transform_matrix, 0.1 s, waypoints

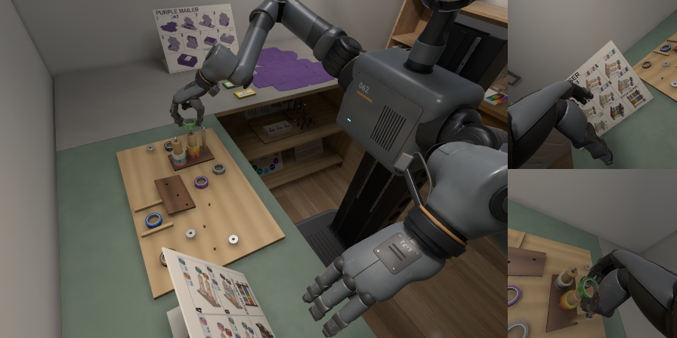R 563 -314 164, 0 0 -100, 86 -50 0, 38, tips 17 19 123, 26 73 125, 6 72 125, -13 42 57. L 498 322 269, 0 0 -100, -100 0 0, 96, tips 17 13 122, 29 -106 123, 6 -107 125, -18 -107 121. Base. Camera 707 388 660, -34 -62 -71, -90 44 5
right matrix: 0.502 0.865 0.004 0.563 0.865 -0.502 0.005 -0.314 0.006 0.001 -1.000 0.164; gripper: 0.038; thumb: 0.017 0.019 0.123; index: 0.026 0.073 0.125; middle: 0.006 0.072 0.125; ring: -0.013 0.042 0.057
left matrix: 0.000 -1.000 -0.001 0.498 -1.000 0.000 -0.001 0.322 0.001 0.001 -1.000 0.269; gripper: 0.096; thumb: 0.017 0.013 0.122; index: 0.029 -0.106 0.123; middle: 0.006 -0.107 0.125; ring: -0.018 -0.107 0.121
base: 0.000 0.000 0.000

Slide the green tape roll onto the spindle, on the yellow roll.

right matrix: 0.507 0.862 0.002 0.562 0.862 -0.507 0.002 -0.315 0.003 0.001 -1.000 0.158; gripper: 0.024; thumb: 0.018 0.030 0.121; index: 0.025 0.067 0.123; middle: 0.006 0.067 0.123
left matrix: 0.000 -1.000 -0.001 0.499 -1.000 0.000 -0.001 0.322 0.001 0.001 -1.000 0.269
